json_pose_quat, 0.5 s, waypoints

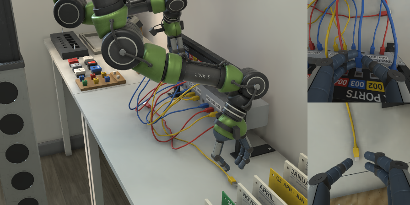R 429 -361 862, 11 -7 -99, 99 -6 11, 21, tips 0 -20 145, 12 19 146, -12 18 146. L 471 113 1006, 6 -14 -99, 9 99 -13, 7, tips 0 13 144, 12 -10 146, -12 -12 147. Base. Camera -115 -1194 1527, 32 84 -43, 93 -37 -3
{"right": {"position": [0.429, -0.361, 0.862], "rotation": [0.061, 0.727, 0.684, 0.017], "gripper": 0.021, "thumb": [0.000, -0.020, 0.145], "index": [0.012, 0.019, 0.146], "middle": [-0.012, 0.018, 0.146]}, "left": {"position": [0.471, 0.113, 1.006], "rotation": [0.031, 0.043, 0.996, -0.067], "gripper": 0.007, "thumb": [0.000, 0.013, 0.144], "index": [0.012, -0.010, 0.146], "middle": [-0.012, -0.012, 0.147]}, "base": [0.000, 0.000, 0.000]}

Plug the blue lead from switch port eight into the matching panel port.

{"right": {"position": [0.429, -0.355, 0.818], "rotation": [0.049, 0.728, 0.684, -0.024], "gripper": 0.022, "middle": [-0.012, 0.019, 0.146]}, "left": {"position": [0.496, 0.113, 1.007], "rotation": [0.031, 0.044, 0.996, -0.066], "gripper": 0.000, "thumb": [0.000, -0.005, 0.136], "index": [0.012, 0.003, 0.140], "middle": [-0.012, 0.004, 0.140]}}
